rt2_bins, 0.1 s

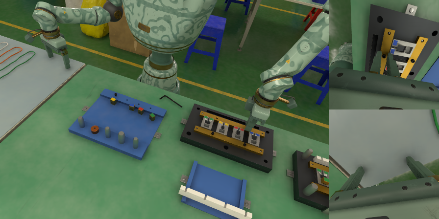R 359 -310 14, 0 0 -100, 0 -100 0, 110. L 171 520 57, 1 0 -100, 96 27 1, 15. Base. Camera 794 529 644, -59 -35 -73, -60 80 11

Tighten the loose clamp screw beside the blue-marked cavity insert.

0 128 128 128 128 128 128 0 128 128 128 128 128 128 220 128 128 128
